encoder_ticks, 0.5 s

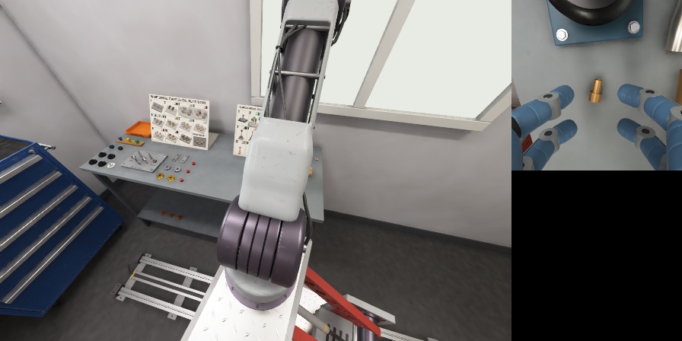R joints 83 44 124 0 13 2, 254 -440 896, 0 0 -100, 10 -100 0, 39, tips 19 -28 147, 18 27 147, -18 28 147, -18 -28 147. Torso joints 545. Base. Camera 160 117 1518, 28 -63 -72, -91 -41 0
2989,2545,3453,2048,2194,2066,39,19,-28,147,18,27,147,-18,28,147,-18,-28,147,545,0,0,2048

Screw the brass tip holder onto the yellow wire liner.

2992,2607,3437,2051,2146,2204,39,19,-28,147,18,28,147,-18,27,147,-18,-27,147,545,0,0,2048
